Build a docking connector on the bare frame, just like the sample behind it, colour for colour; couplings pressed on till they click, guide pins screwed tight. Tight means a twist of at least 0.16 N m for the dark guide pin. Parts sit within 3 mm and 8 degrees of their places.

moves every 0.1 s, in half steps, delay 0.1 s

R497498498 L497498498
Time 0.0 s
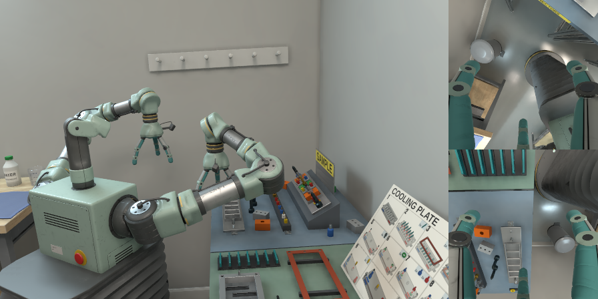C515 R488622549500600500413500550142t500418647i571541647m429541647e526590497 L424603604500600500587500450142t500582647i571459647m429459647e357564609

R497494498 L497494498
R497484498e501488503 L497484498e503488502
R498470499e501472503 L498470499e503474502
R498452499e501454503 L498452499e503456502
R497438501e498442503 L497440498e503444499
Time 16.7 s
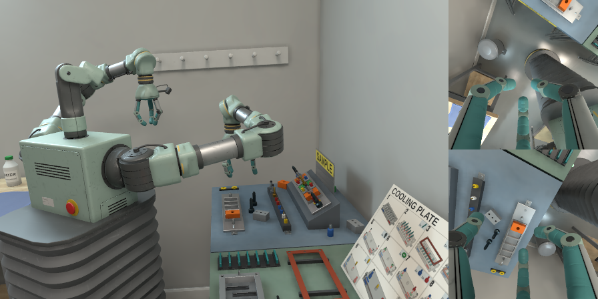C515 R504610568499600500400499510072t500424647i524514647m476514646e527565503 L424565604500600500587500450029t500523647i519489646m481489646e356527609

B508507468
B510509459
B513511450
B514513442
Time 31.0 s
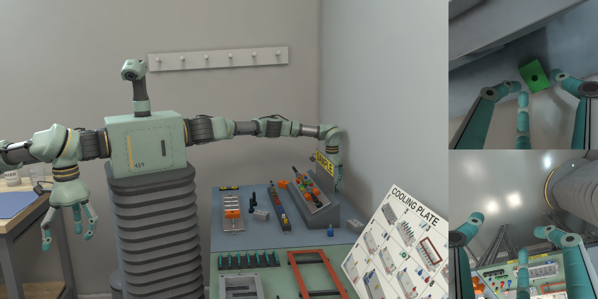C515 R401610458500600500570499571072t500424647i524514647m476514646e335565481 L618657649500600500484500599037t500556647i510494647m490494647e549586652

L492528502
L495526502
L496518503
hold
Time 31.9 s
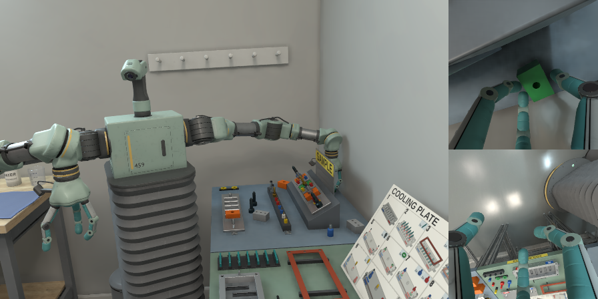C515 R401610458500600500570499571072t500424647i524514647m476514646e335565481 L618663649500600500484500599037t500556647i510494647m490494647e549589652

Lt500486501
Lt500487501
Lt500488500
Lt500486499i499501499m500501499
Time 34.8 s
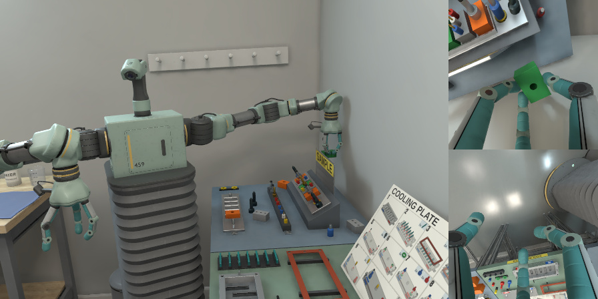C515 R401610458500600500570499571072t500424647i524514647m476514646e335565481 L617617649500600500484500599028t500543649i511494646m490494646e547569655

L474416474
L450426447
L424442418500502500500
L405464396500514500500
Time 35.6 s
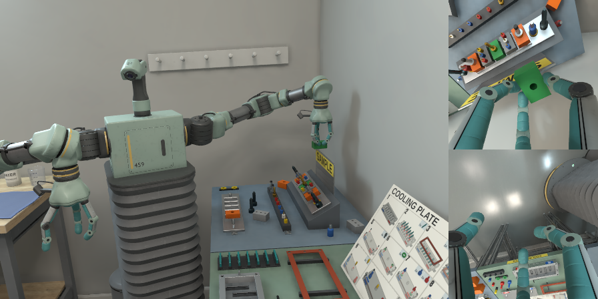C515 R401610458500600500570499571072t500424647i524514647m476514646e335565481 L598602626501600501498499600028t500543649i511494646m490494646e541563662

L386520376499560502500
L386524376499562502500
L386526376499562502500
L389528375499562502500
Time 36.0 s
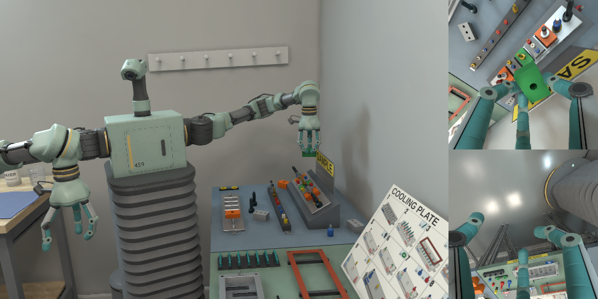C515 R401610458500600500570499571072t500424647i524514647m476514646e335565481 L581605607501600501529499596028t500543649i511494646m490494646e541565663

L389532375499560502500e549530438
L389534375499560502500e555534427
L390534376499560502500
L390534378499560502500
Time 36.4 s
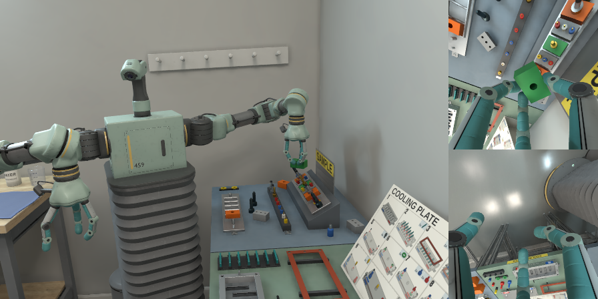C515 R401610457500600500570499571072t500424647i524514647m476514646e335565481 L565611588501600501558499581028t500543649i511494646m490494646e547569655

L390536378499560502500
L389538380499560502500
L390538381499560502500
L390540381499560502500
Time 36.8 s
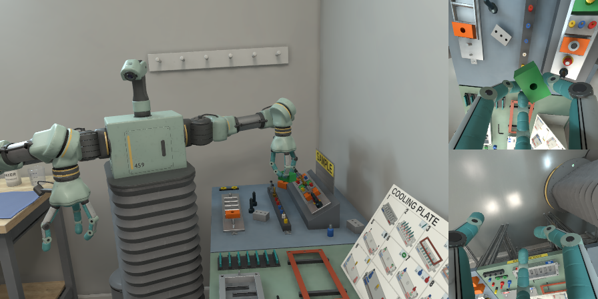C515 R401610457500600500570499571072t500424647i524514647m476514646e335565481 L548617569500600501581499559028t500543649i511494646m490494646e556573639

L391540379499560502500
L391542379499560502500e527530325
L390542381499560502500e513528322
L394542383497558501500e497524322
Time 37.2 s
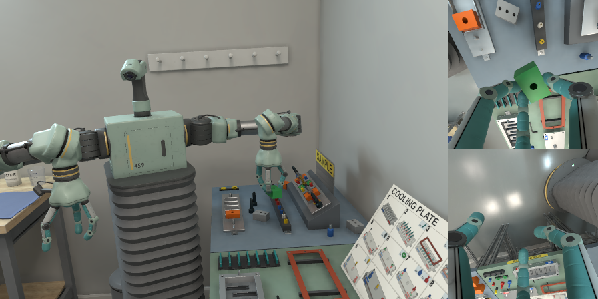C515 R401610457500600500570499571072t500424647i524514647m476514646e335565481 L532624550500600501595500530028t500543649i511494646m490494646e563578614

L398540388498556499500e488524330
L412536404498544499500
L429528423498532499500
L454518451
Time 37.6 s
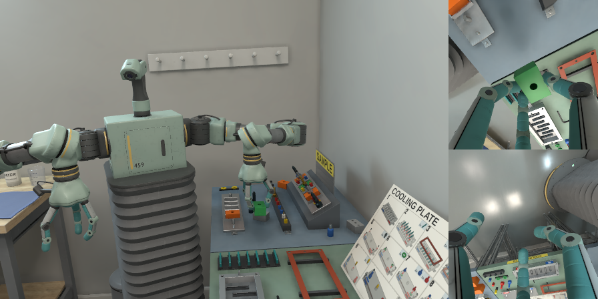C515 R401610457500600500570499571072t500424647i524514647m476514646e335565481 L517630533500600501600500502028t500543649i511494646m490494646e562581588

L474508476499510502500
hold
hold
hold
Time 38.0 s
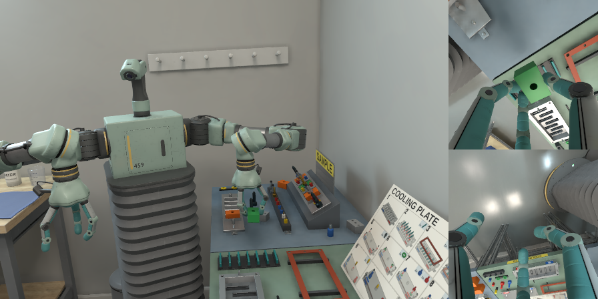C515 R401610457501600500570499571072t500424647i524514647m476514646e335565481 L513632528500600500600500496028t500543649i511494646m490494646e560583579

hold
B500499500
B503492500
B507481500
B510473500
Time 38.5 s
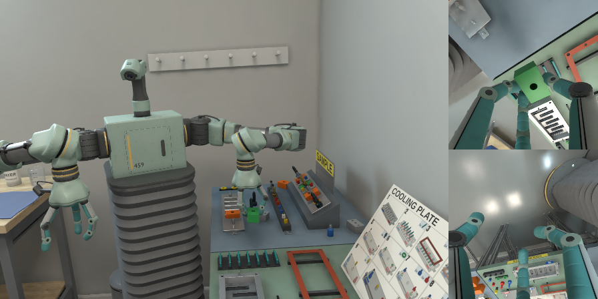C515 R400610457500600500570500571072t500424647i524514647m476514646e334565480 L512632528499600500600501496028t500543649i511494646m490494646e560583578

B508477500
hold
B501497504
B500501510
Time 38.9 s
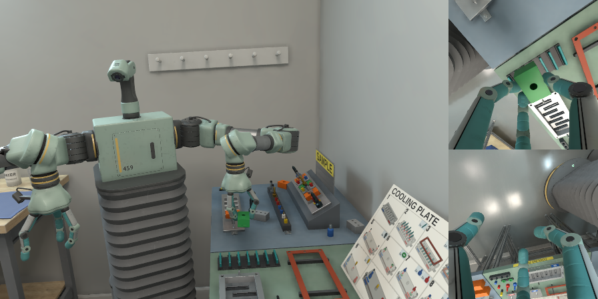C515 R391611449501600501570498571072t500424647i524514647m476514646e328565475 L503632520500600501600500496028t500543649i511494646m490494646e553583572

B499501517
B499501523
L492496493 B500499529
B501498535
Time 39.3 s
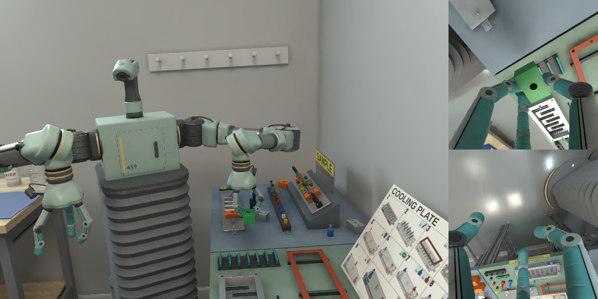C515 R400609452500600500567500574072t500424647i524514647m476514646e333565472 L509632527499600500600501500028t500543649i511494646m490494646e554583579

B501498541
B500499547
B500499552
B500499557
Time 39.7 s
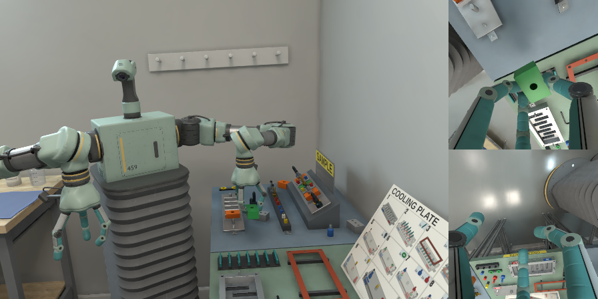C515 R413611449501600501559499581072t500424647i524514647m476514646e345565463 L513632535500600500599500511028t500543649i511494646m490494646e553583593

B501499563
B501499568
B501498572
B500498575
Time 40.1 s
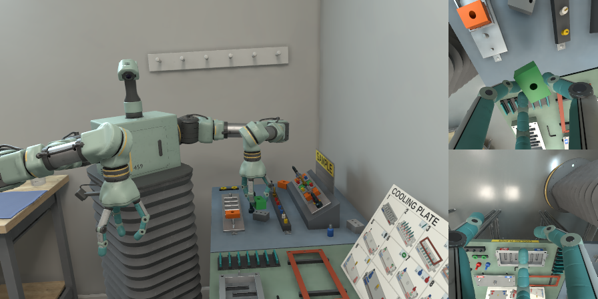C515 R436610452500600500544499590072t500424647i524514647m476514646e367565454 L521632554499600500596501528028t500543649i511494646m490494646e550583617

B501498579
B501498582
B501498585
B500498588
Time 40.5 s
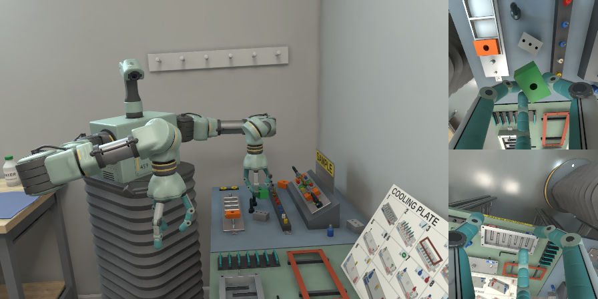C515 R464610460500600501524499597072t500424647i524514647m476514646e396565446 L524632578499600500588501548028t500543649i511494646m490494646e539583646

B501498590
B501498592
B501498592
B500498593
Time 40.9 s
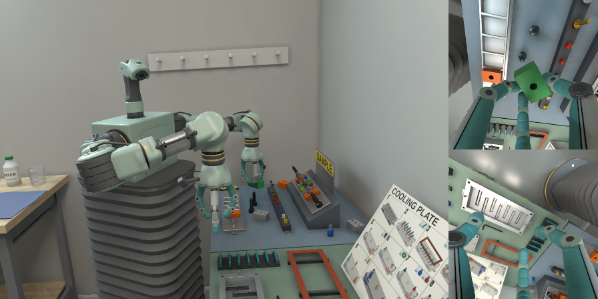C515 R493610476500600501499499600072t500424647i524514647m476514646e430565446 L523632605499600500573501568028t500543649i511494646m490494646e520583675

B501497594
B501497594
B501498594
B501498592
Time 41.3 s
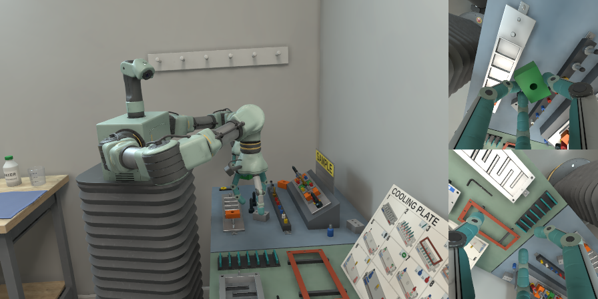C515 R518610500500600501473499596072t500424647i524514647m476514646e465565455 L513632633499600499553501585028t500543649i511494646m490494646e493583699

B501498591
B501498589
B500498587
B500498584
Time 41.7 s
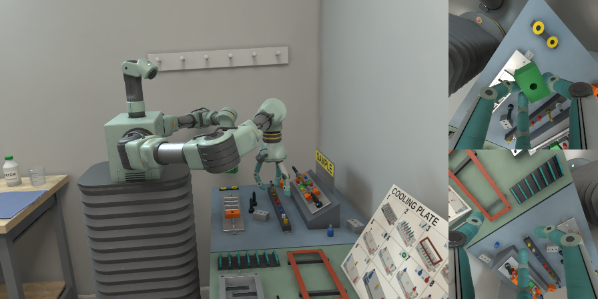C515 R536610529500600501450499587072t500424647i524514647m476514646e496565473 L498632656500600499531501595028t500543649i511494646m490494646e462583716

B501498581
B501498578
B501498574
B500498570
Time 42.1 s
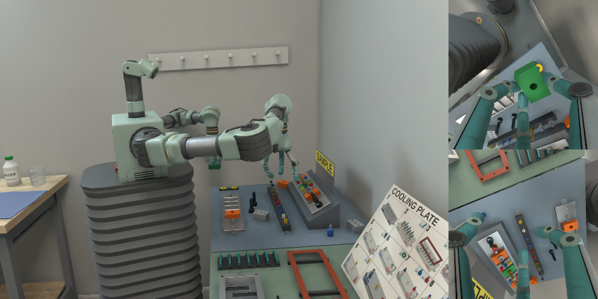C515 R545610558500600500432499573072t500424647i524514647m476514646e519565494 L479632674500600499508501600028t500543649i511494646m490494646e431583723

B501498565
B500499561
B501499556
B500499550
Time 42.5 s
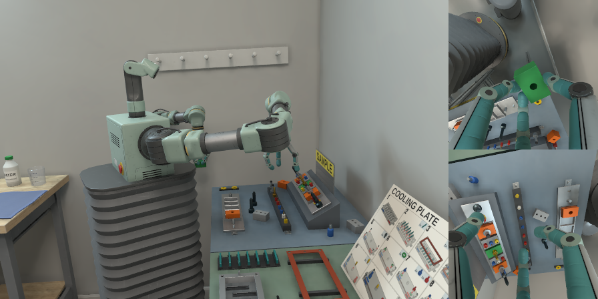C515 R547610583499600500420499559072t500424647i524514647m476514646e533565515 L462632684500600499490501599028t500543649i511494646m490494646e405583724

B501499544
B500499539
B500499533
B500499527
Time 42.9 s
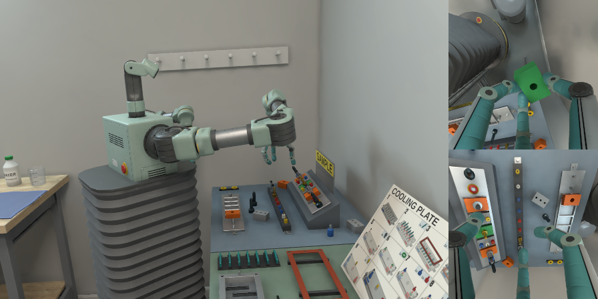C515 R546610600499600500413499549072t500424647i524514647m476514646e541565531 L449632690500600499477501597028t500543649i511494646m490494646e387583722

B500500520
B500500514
B500500508
hold
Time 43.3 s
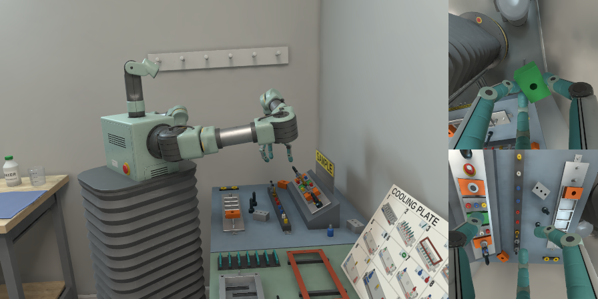C515 R545610608499600500410499543072t500424647i524514647m476514646e544565539 L442632692500600499471501596028t500543649i511494646m490494646e378583720

hold
hold
hold
hold
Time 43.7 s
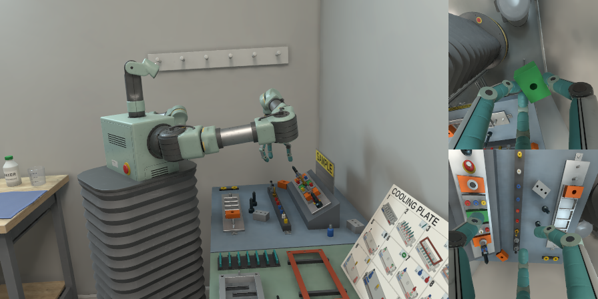C515 R545610609499600500409499543072t500424647i524514647m476514646e544565540 L441632692500600499471501596028t500543649i511494646m490494646e378583720

hold
R505516482500504500500t500501500 L513500477500502500500
R514536467500510500500 L531502453500504500500
R529566441500518500500 L555506419500508500500
R539586423500524500500 L572508392500510500500
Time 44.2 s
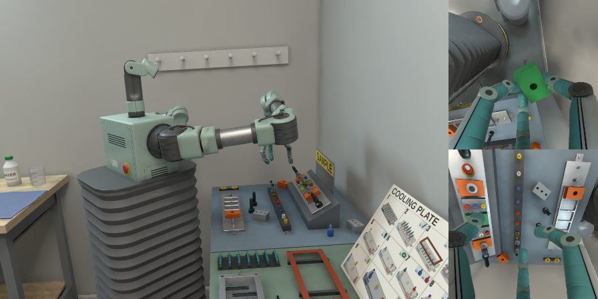C515 R546613607499600500411499545071t500425647i524514647m476514646e544566538 L444633689500600499472501596028t500543649i511494646m490494646e380584720

R544600410500528500500 L586512372500512500500
R546604406501528498500 L592514361501512498500
R540592417499522497500 L594516358501512498500
R531574433499516497500 L593518359501514498500
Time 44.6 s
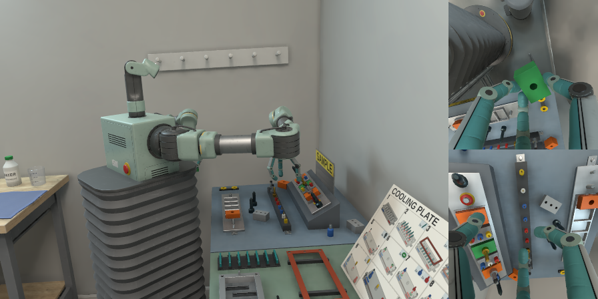C515 R553628594500600500418499557071t500425647i524514647m476514646e543575526 L457635670500600500477500597028t500543649i511494646m490494646e403587718

R517546457 L593518359500514500500
L592520361500514500500
R500506491500502500500 L592522361500514500500
L592524361499514497500
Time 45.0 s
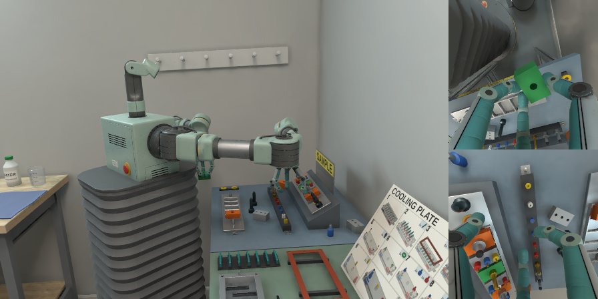C515 R557636587500600500421500561071t500425647i524514647m476514646e541580518 L472638648499600500485500599028t500543649i511494646m490494646e430591707

L592526361499512497500
L592530361499512497500
L590534365499512497500
L587542370499514497500
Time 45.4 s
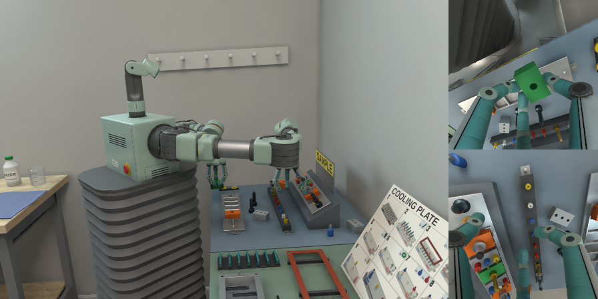C515 R557637587500600500421500562071t500425647i524514647m476514646e541580518 L487643627500600500491500600028t500543649i511494646m490494646e450594689

L572550389501512498500
L556554412e547524409
L535550446e526520441
L517540473498502499500e509518471
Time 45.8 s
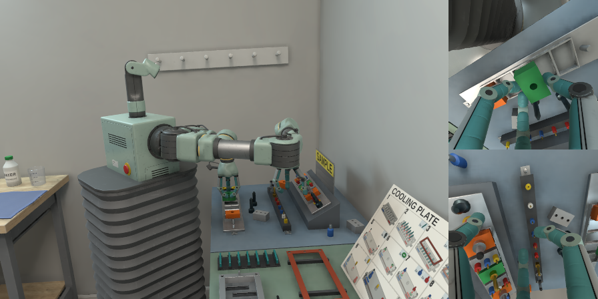C515 R557637587500600500421500562071t500425647i524514647m476514646e541580518 L499651610500600501497499600028t500543649i511494646m490494646e462597671

L505526491
hold
hold
L497498501501500498500
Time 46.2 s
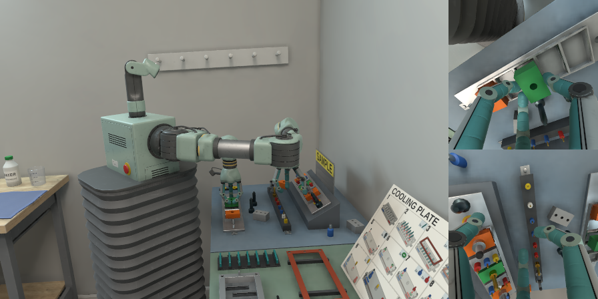C515 R556636587500600500421500561071t500425647i524514647m476514646e541580518 L500655608500600500498500600028t500543649i511494646m490494646e463599668

hold
hold
hold
L497498498504500500500
L495502497509498500500
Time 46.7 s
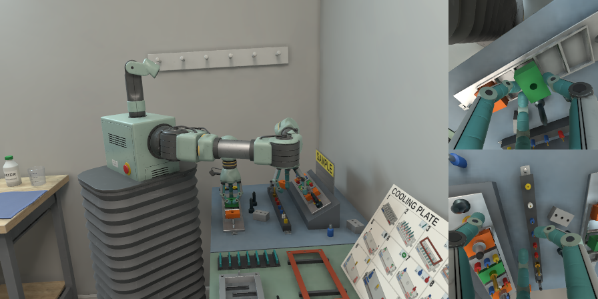C515 R557637587500600500421500562071t500425647i524514647m476514646e541580518 L500655608500600500498500600028t500543649i511494646m490494646e463599668

L495506497
L497508498506498501500
L498510499
L497510501502500501500
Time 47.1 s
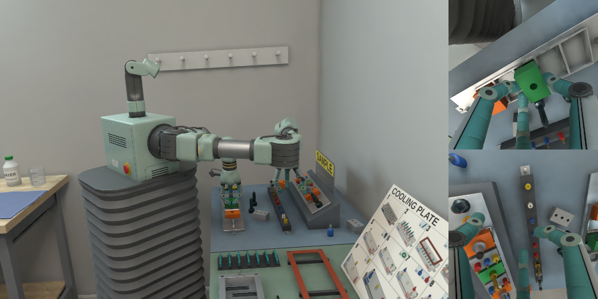C515 R557637587500600500421500562071t500425647i524514647m476514646e541580518 L500656608500600504497496600028t500543649i511494646m490494646e464599666

L496510500
L496510500
L496510500
L497510501
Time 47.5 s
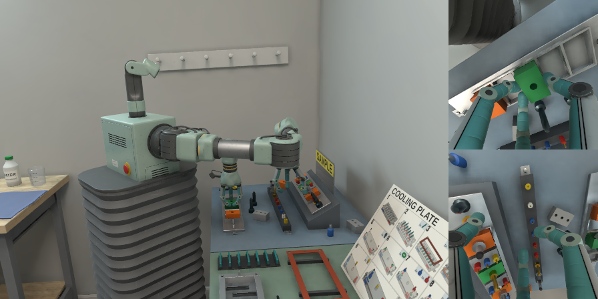C515 R556636587500600500421500562071t500425647i524514647m476514646e541580518 L500658608499600505497495600028t500543649i511494646m490494646e464600665

hold
L497502501
hold
hold
